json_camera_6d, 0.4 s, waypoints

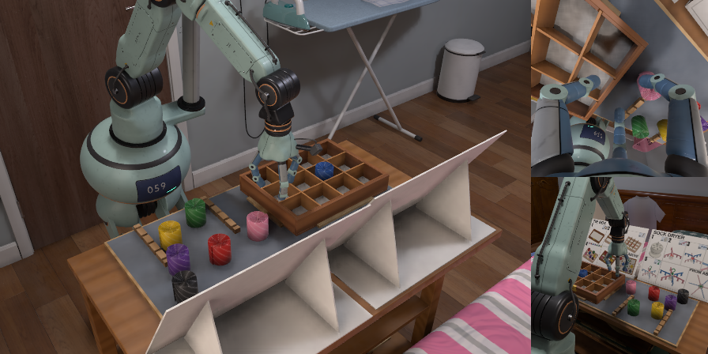R 30 19 1298, 1 82 57, -74 39 -54, 63, tips 0 -39 146, 34 20 147, -34 20 146. Base. Camera 869, -1 -83 -56
{"arm": {"position": [0.030, 0.019, 1.298], "rotation": [0.668, 0.415, -0.617, -0.744, 0.388, -0.545], "gripper": 0.063, "thumb": [0.000, -0.039, 0.146], "index": [0.034, 0.020, 0.147], "middle": [-0.034, 0.020, 0.146]}, "base": [0.000, 0.000, 0.000]}

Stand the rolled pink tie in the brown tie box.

{"arm": {"position": [-0.019, 0.063, 1.261], "rotation": [0.691, 0.406, -0.598, -0.723, 0.394, -0.567], "gripper": 0.063, "thumb": [0.000, -0.040, 0.146], "index": [0.035, 0.020, 0.147], "middle": [-0.035, 0.020, 0.146]}, "base": [0.000, 0.000, 0.000]}
